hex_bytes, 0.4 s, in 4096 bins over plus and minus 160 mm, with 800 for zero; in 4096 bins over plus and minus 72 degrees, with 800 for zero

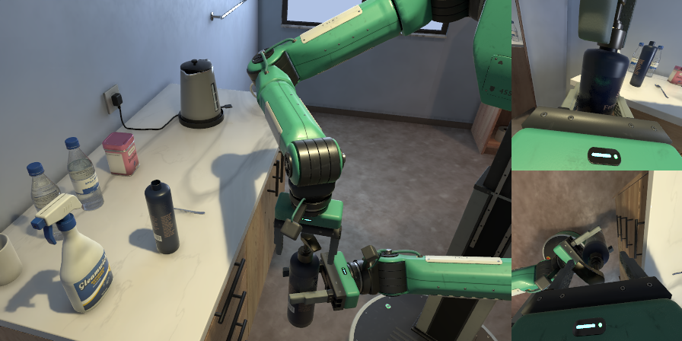R 90 538 486, 1 100 2, -97 1 25, 86. L 69 629 481, -99 -1 -14, -14 1 99, 55. Camera 850, 0 58 81, 100 0 0

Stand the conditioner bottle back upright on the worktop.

7FF7FD8027F78072E636B8008008008008008008CA
